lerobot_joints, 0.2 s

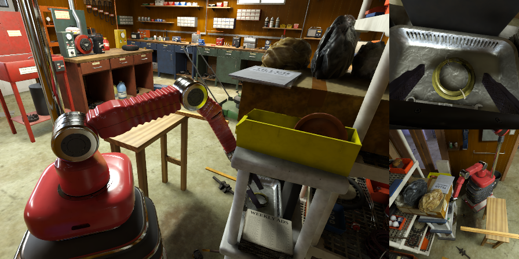R joints -10 71 77 -76 26 116, 771 19 37, 46 -35 -82, -60 -80 1, 128. Camera 191 -666 815, 28 85 -45, 96 -29 3
{"j1.pos": -10.4, "j2.pos": 70.7, "j3.pos": 77.3, "j4.pos": -76.4, "j5.pos": 26.1, "j6.pos": 116.1, "grip.pos": 100}

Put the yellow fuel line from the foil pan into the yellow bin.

{"j1.pos": -9.9, "j2.pos": 72.6, "j3.pos": 74.9, "j4.pos": -75.7, "j5.pos": 26.0, "j6.pos": 114.9, "grip.pos": 69}
